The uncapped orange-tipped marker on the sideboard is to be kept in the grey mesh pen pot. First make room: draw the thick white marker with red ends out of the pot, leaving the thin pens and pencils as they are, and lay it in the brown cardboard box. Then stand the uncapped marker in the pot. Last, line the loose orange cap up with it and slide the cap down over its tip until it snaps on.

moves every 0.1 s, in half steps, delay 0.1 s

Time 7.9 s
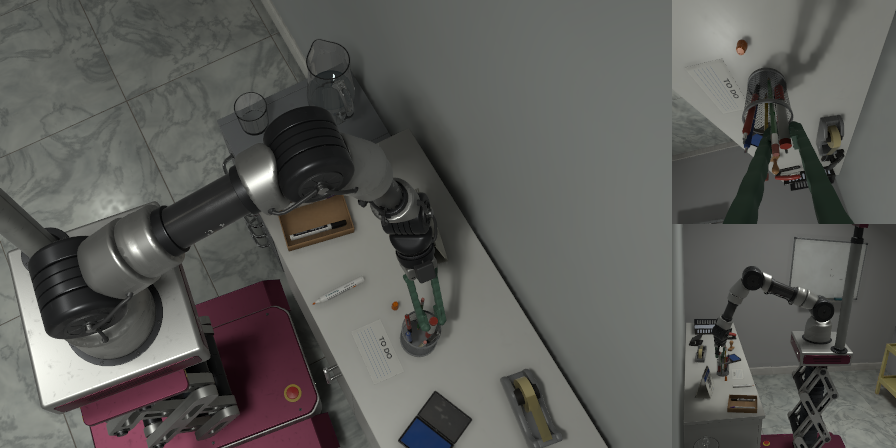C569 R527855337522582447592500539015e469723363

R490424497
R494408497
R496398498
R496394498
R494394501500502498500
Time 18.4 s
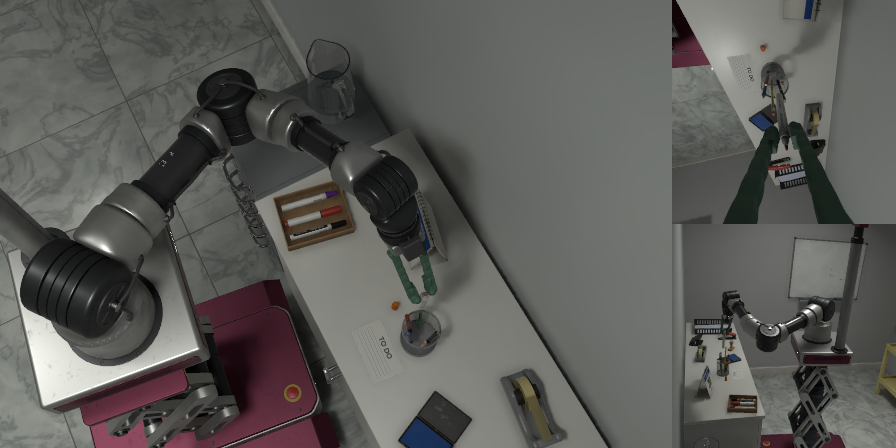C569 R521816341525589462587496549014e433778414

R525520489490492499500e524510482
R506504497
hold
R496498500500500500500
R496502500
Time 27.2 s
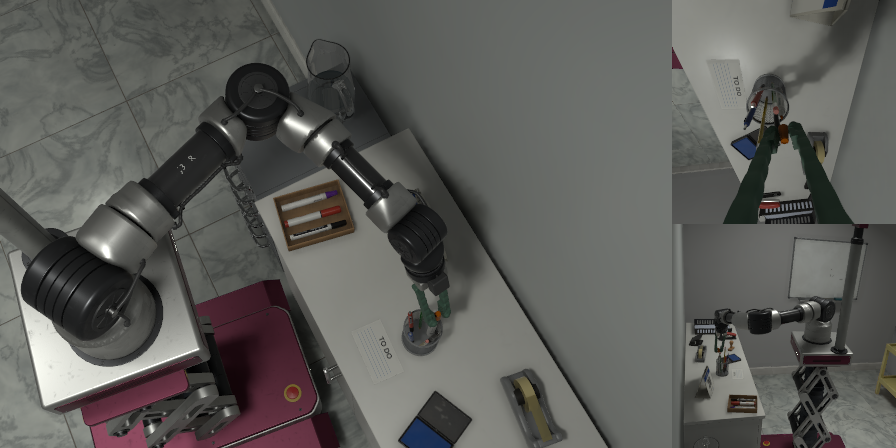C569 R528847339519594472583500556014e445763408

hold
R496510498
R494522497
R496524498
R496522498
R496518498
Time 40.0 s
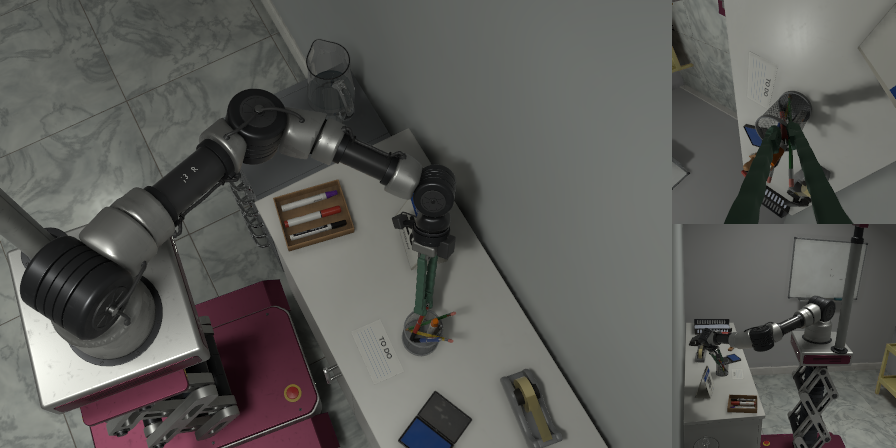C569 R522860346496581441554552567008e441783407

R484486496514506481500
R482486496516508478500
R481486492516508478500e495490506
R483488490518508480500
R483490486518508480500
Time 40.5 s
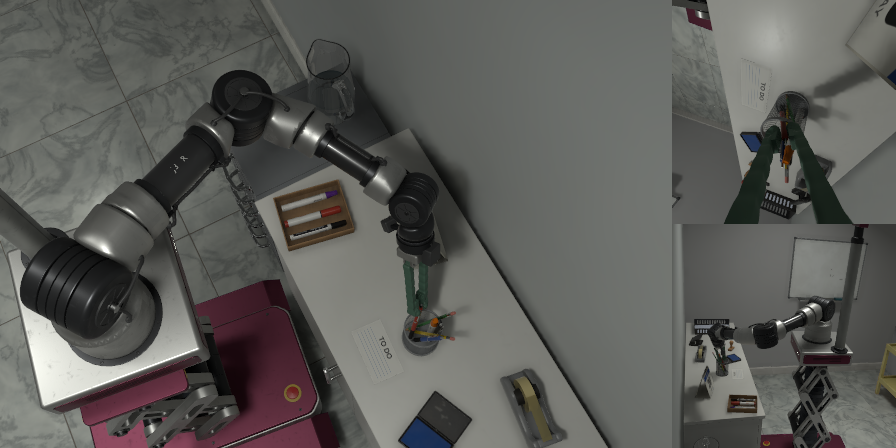C569 R519857345507587452565533569008e435776413

R485492486520508480500
R485494486520508482500
R486494482520508482500
R486496482522508482500
R488498483520508484500e526490485
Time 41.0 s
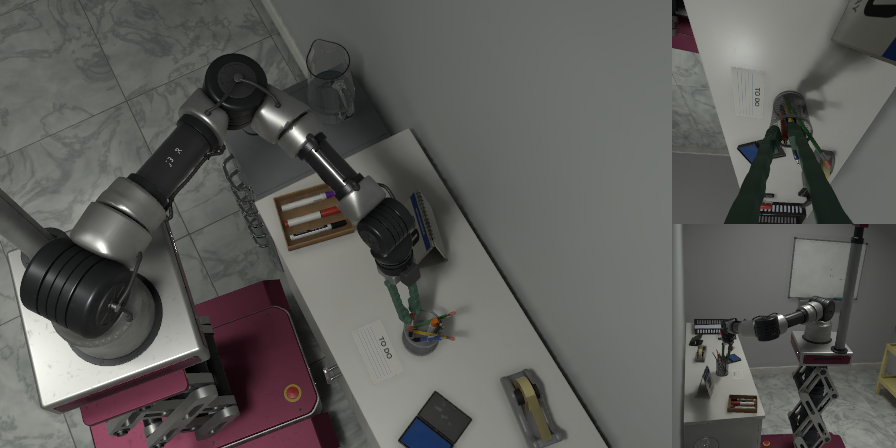C569 R515856342521592468574507567008e435766414

R491500487513506487500e520508486
R493502493507504493500
R494498497
R494506497502500500500
R496500498
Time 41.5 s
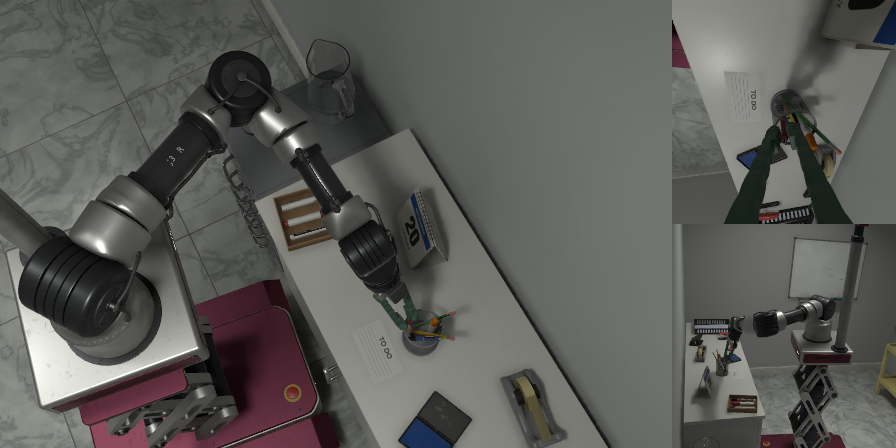C569 R514856339529593477577492564008e436763414

hold
hold
R496498500500500498500
R496498500502498496500
R496498500504498496500
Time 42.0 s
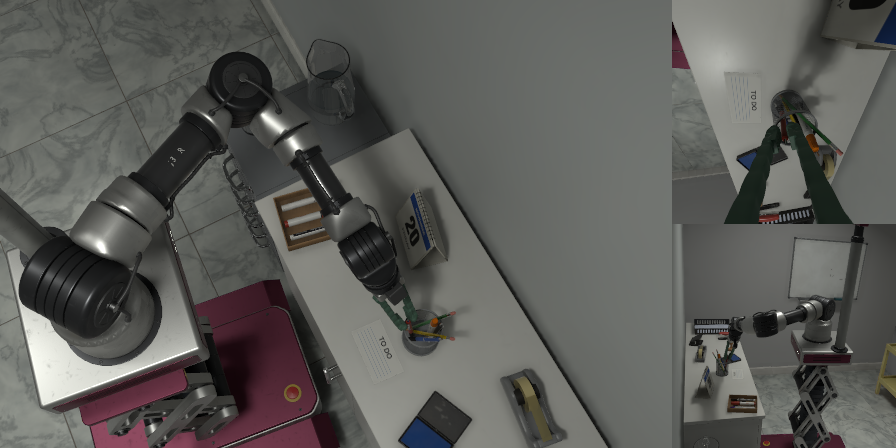C569 R514856339529593478577491564008e437763413

R496500498502500496500
hold
R496500500500500500510
R496498500502500500500
hold
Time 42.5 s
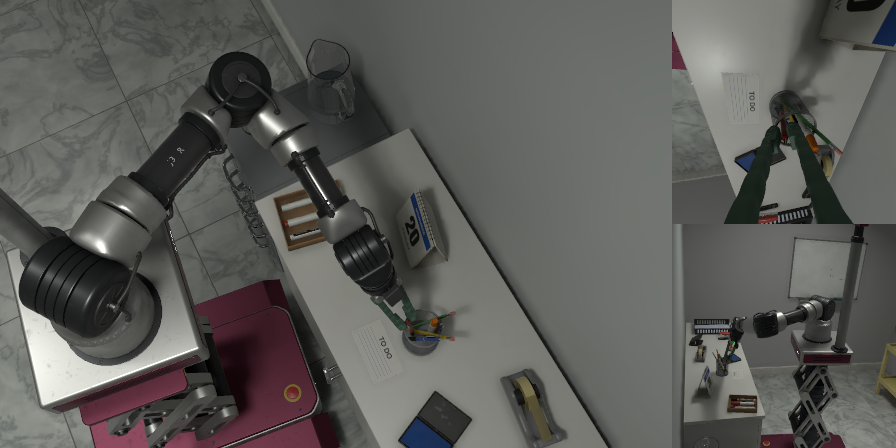C569 R514856340532593480576488564018e436763414

hold
R496496498
R496486498
R494474497
R492462497500502500500
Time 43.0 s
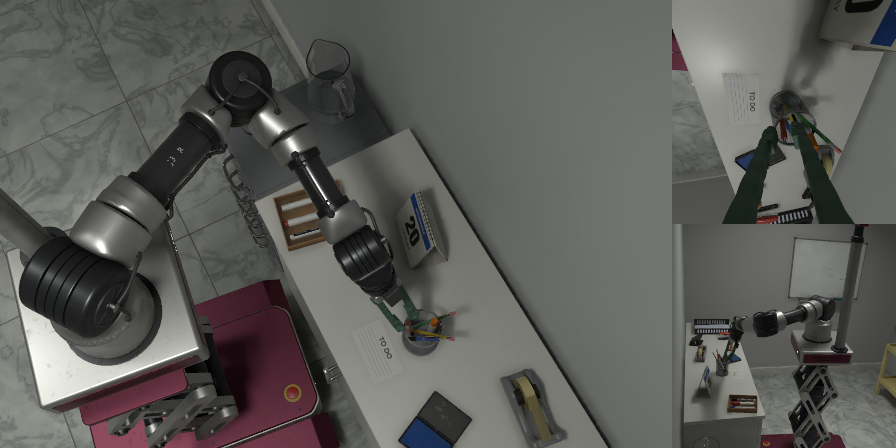C569 R514855339532593480576488564018e437762413

R492460495502508504500e517478492
R499474488509520511500
R506490481514532518500
R511500477516538522500e575492442
R509498475516538522500e575504436
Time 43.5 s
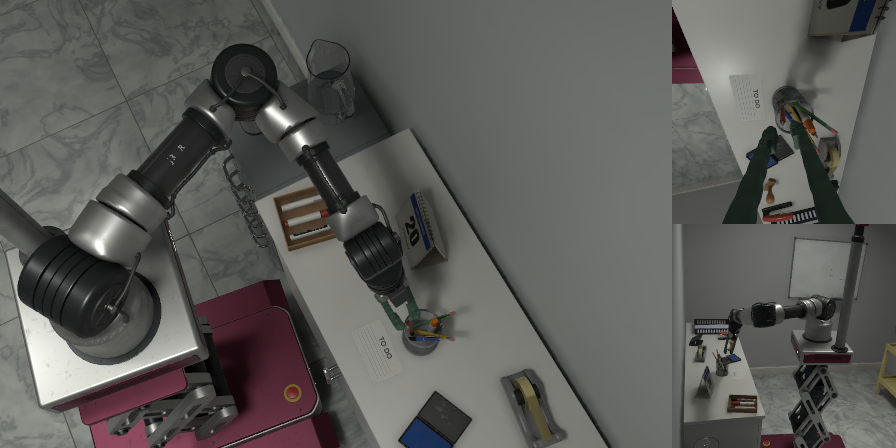C569 R514848337522596482585490551018e442752409

R507496477516538522500e576512430
R509496477516540522500
R511496475514540522500
R511498477516540522500
R508498479516538522500
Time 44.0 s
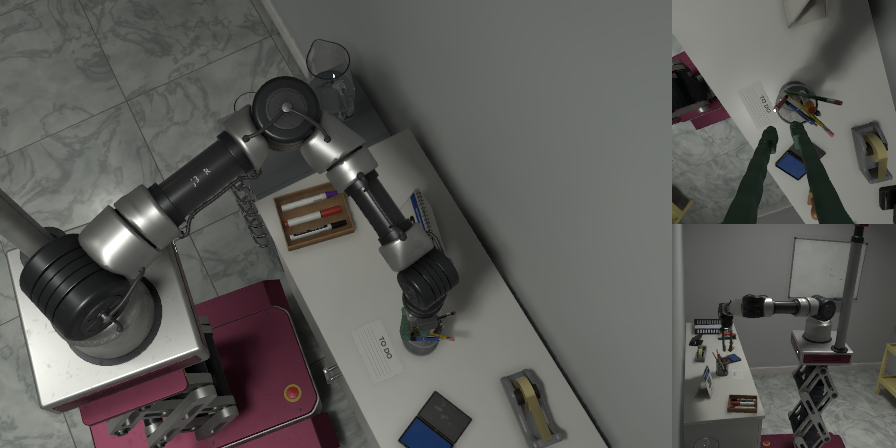C569 R517847330493600494599508512018e463750388

R510500479516538520500
R514506485516540520500
R515512490516540520500
R515516492516540522500
R517516494516540520500
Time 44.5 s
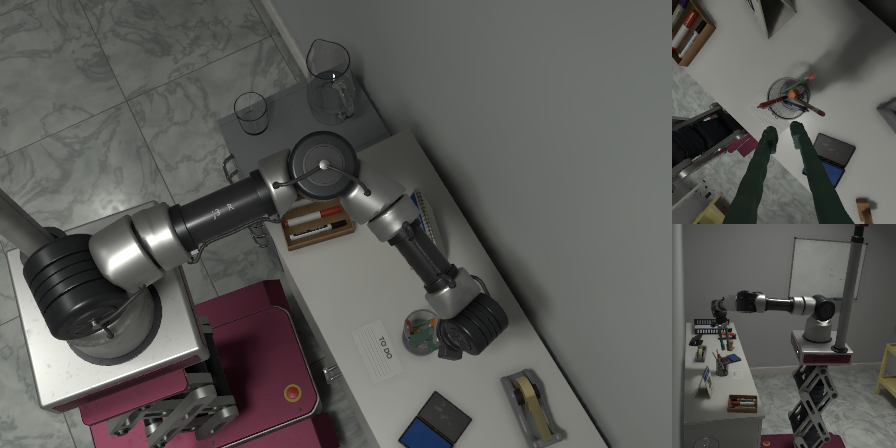C569 R521849326475596512595527481018e474753371

R517518496516540520500
R517518496516538520500
R515516496514534516500
R510512497513528513500
R504506498507516507500
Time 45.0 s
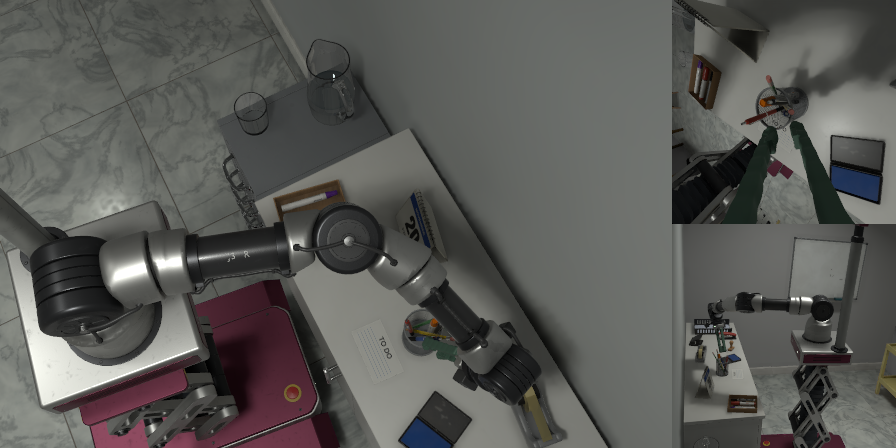C569 R527854325465587535575548455018e482762346

hold
hold
hold
R494502503492506503500
R493506509483512508500
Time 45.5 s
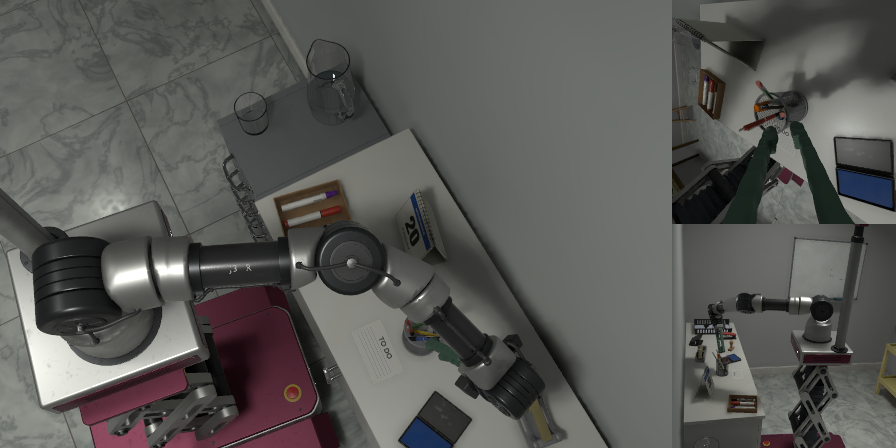C569 R528855325465584540570552452018e482764341

R493508511481512510500
R493508511485508508500
R493508509491506505500
R493506509
R495506512
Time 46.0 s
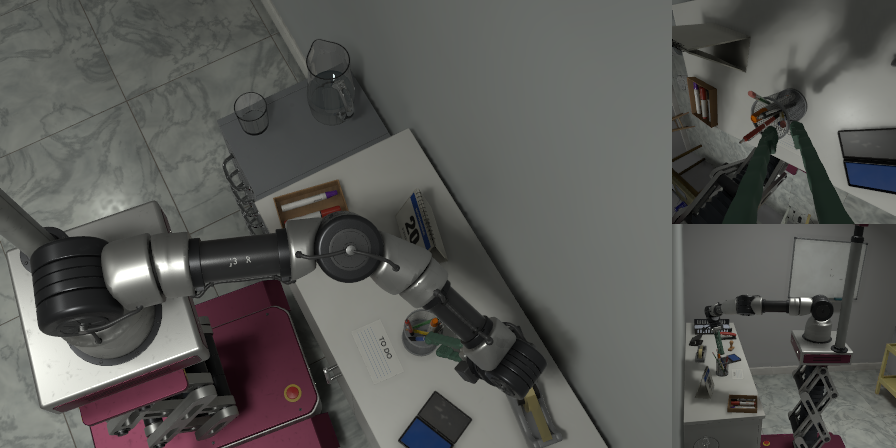C569 R527858328462587532562550439018e481766346

R495506510
hold
hold
R494498499500500500489
hold
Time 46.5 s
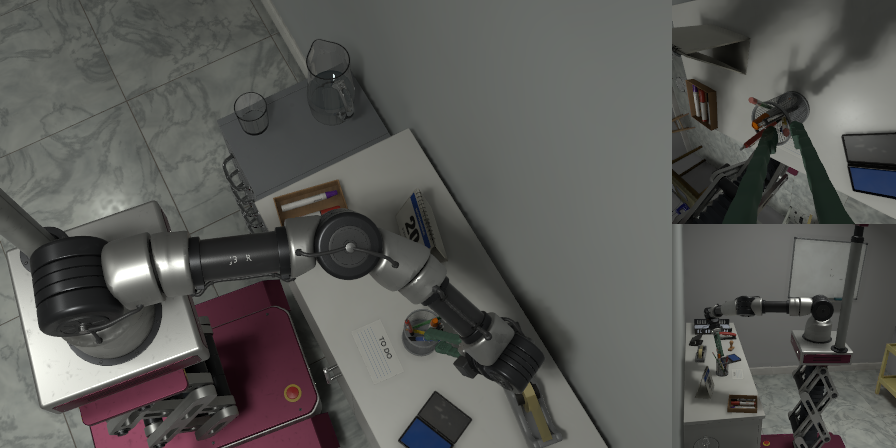C569 R527859330462587532561550439018e481767347

hold
hold
R496496498498500498500
R494492497497498494496
R492488495495496487500
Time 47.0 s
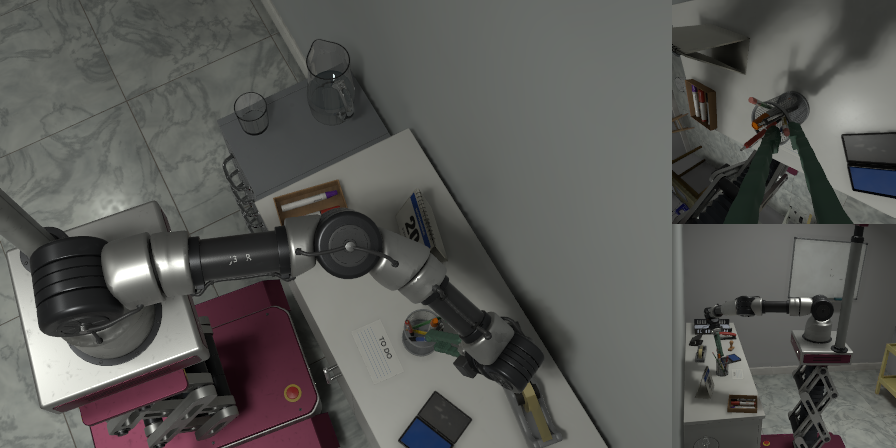C569 R527859330462587531562549439010e481767348

R489486493498494480500e493492529
R485486490499492474500e490490541
R481486492499492472500
R478488496499492470500
R476490497499492470500
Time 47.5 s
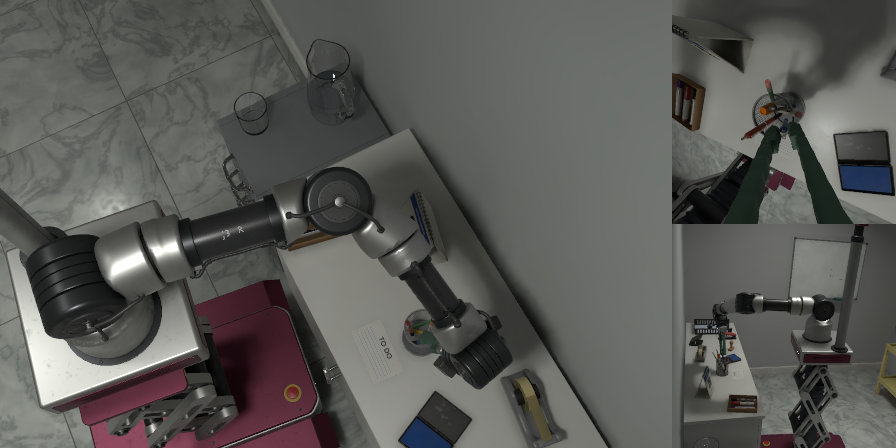C569 R524856328482594529575532442010e478758362

R476492499499492472500
R476494501497492474500
R475496503495492473500
R475496507493492471500
R477498508493492473500
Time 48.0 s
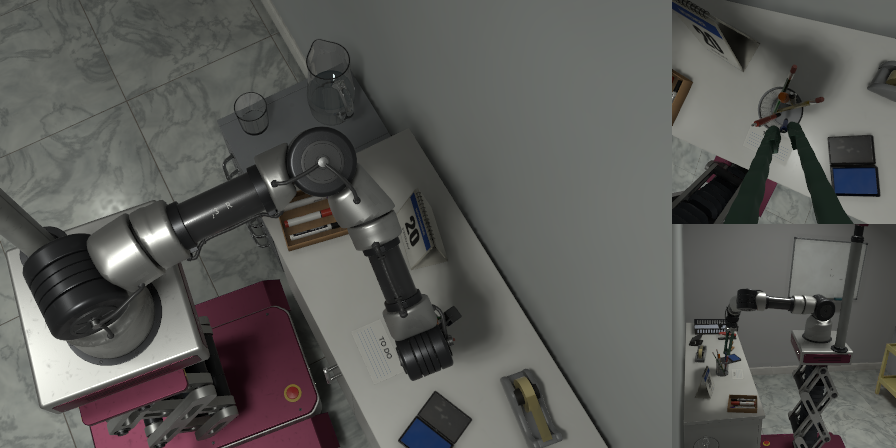C569 R518855329507596526585508448010e472749374

R481500504496494481500
R488502501499498490500
R494502497
hold
hold
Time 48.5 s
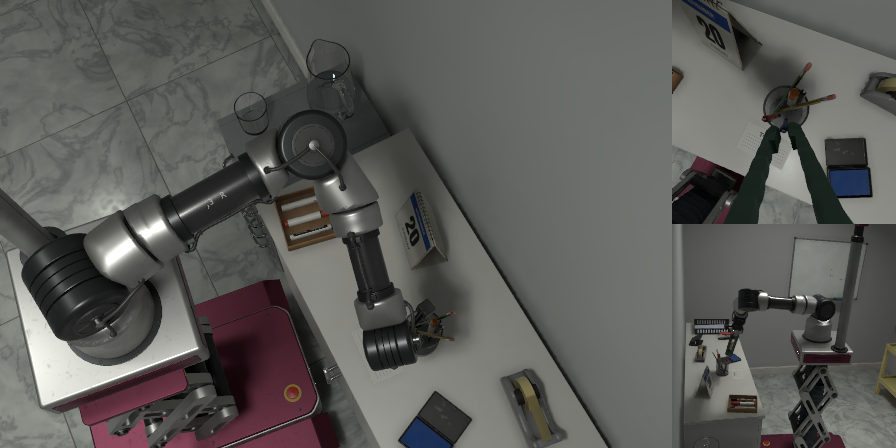C569 R515855330518595524587496450010e468747380

R496500498504498498500
R496500496506498497500
R496500496504500498500
R496498498502500500510
R496498500500500500509
Re499522506
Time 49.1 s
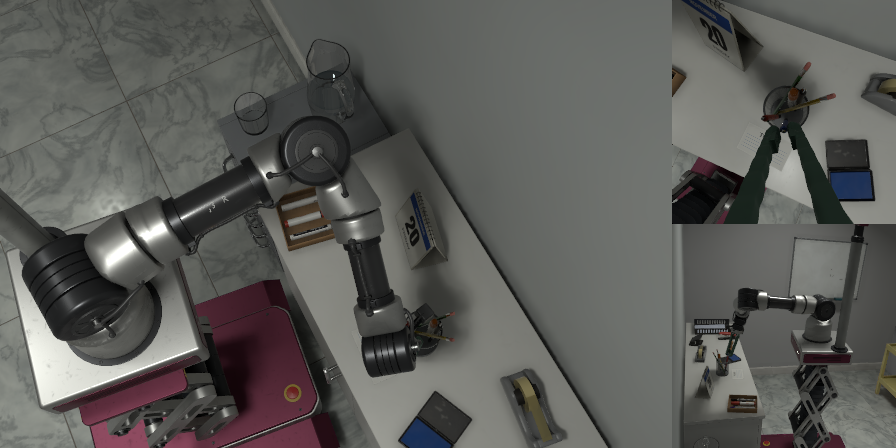C569 R515856330519594527587497451019e469747378

hold
R496496500
R496486498
R494476495
R494470495
